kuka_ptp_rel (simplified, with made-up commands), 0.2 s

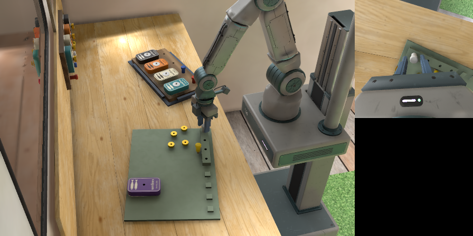R joints -6 14 -4 140 3 25 -17, 387 13 54, 0 0 -100, -29 96 0, 34. Torso joints 488. Base. Camera 767 1180 1174, -17 -73 -66, -97 24 -1

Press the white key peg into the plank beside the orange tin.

PTP_REL {A1 -2.10, A2 0.65, A3 -2.39, A4 0.07, A5 1.66, A6 -0.61, A7 -1.72}
